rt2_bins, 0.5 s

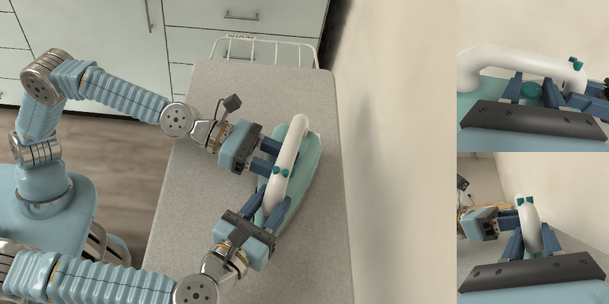R 714 -78 965, 48 88 1, 88 -48 6, 35. L 737 -5 971, 95 -31 -8, -31 -95 0, 40. Camera 661 -471 1574, -5 63 -78, 99 11 2

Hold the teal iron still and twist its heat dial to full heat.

0 128 128 128 128 128 128 171 128 128 130 127 128 68 154
